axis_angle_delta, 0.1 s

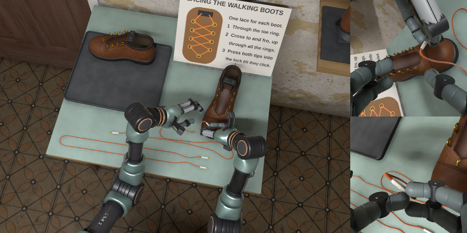R 638 2 918, 34 60 -72, 53 -76 -39, 0, tips 0 -8 129, 12 5 130, -12 3 130. L 639 62 984, 50 -61 -61, -62 24 -75, 36, tips 0 27 146, 12 -26 146, -12 -26 146. Base. Camera 183 -17 2144, 35 11 -93, 33 -94 1

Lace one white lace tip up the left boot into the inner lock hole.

right position: 0.0 0.0 0.0; thumb: 0.0 0.2 -0.2; index: 0.0 -0.4 -0.3; middle: 0.0 -0.1 -0.1
left position: 0.4 -1.6 -1.6; rotation: 0.66 0.75 0.09 2.3; thumb: 0.0 0.1 0.0; index: 0.0 0.0 0.0; middle: 0.0 0.0 0.0
base: 0.0 0.0 0.0
